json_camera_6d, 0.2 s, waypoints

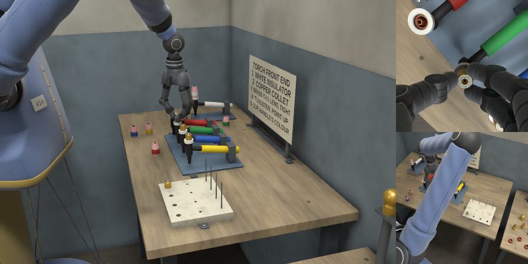R -80 -65 1436, 2 93 38, 89 16 -42, 8, tips 0 -16 176, 15 15 177, -15 14 177. Base. Camera 611, -2 -93 -37
{"arm": {"position": [-0.080, -0.065, 1.436], "rotation": [0.451, -0.345, 0.824, 0.893, 0.157, -0.423], "gripper": 0.008, "thumb": [0.000, -0.016, 0.176], "index": [0.015, 0.015, 0.177], "middle": [-0.015, 0.014, 0.177]}, "base": [0.000, 0.000, 0.000]}

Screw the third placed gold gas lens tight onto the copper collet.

{"arm": {"position": [-0.079, -0.066, 1.437], "rotation": [0.796, -0.241, 0.555, 0.604, 0.284, -0.744], "gripper": 0.000, "thumb": [0.000, -0.001, 0.170], "index": [0.015, 0.006, 0.174], "middle": [-0.015, 0.006, 0.174]}, "base": [0.000, 0.000, 0.000]}
